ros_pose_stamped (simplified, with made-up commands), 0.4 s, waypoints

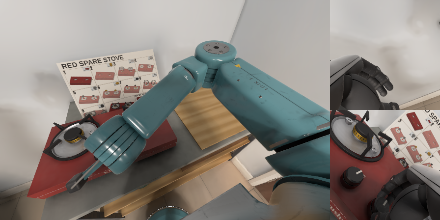R 392 35 920, 2 -1 -100, 99 16 2, 24, tips 15 28 124, 23 67 125, 4 67 125. L 544 522 1006, 0 0 -100, -95 -31 0, 22, tips 15 -28 124, 23 -65 125, 7 -65 125. Base. Head -23 46. Camera 180 -31 1275, 64 -27 -72, -39 -92 0
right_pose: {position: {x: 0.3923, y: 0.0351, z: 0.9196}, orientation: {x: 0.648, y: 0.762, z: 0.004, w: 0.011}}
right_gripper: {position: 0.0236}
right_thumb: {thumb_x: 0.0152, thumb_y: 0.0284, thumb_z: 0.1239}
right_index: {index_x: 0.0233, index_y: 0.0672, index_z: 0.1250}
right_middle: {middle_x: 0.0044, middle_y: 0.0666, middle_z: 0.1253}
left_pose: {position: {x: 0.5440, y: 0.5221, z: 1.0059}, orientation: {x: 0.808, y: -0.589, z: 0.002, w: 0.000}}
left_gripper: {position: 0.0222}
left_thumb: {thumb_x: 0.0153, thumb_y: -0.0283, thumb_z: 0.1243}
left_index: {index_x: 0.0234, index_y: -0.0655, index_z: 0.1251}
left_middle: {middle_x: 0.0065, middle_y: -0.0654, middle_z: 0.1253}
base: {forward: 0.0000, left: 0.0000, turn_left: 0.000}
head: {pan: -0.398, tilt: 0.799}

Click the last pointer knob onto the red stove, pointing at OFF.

right_pose: {position: {x: 0.3920, y: 0.0342, z: 0.9201}, orientation: {x: 0.647, y: 0.763, z: 0.003, w: 0.011}}
right_gripper: {position: 0.0239}
right_thumb: {thumb_x: 0.0154, thumb_y: 0.0271, thumb_z: 0.1240}
right_index: {index_x: 0.0234, index_y: 0.0685, index_z: 0.1251}
right_middle: {middle_x: 0.0046, middle_y: 0.0678, middle_z: 0.1254}
left_pose: {position: {x: 0.5438, y: 0.5220, z: 1.0068}, orientation: {x: 0.808, y: -0.589, z: 0.002, w: 0.000}}
left_gripper: {position: 0.0224}
left_thumb: {thumb_x: 0.0151, thumb_y: -0.0281, thumb_z: 0.1243}
left_index: {index_x: 0.0234, index_y: -0.0656, index_z: 0.1250}
left_middle: {middle_x: 0.0067, middle_y: -0.0649, middle_z: 0.1253}
base: {forward: -0.0001, left: -0.0002, turn_left: 0.000}
head: {pan: -0.396, tilt: 0.800}
